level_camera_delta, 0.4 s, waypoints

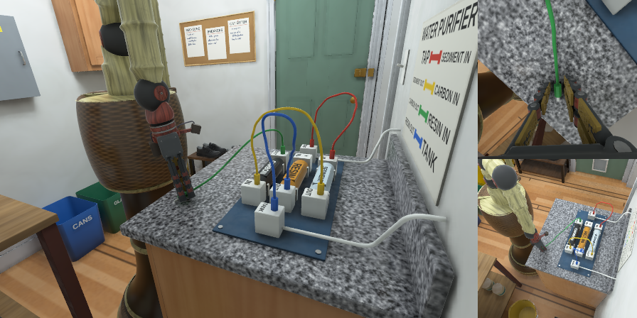R -177 327 624, 13 99 6, 39 0 -92, 28. Base. Camera 357, -2 36 93, 100 6 0

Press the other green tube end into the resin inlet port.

R502506501500500500500 B500500500
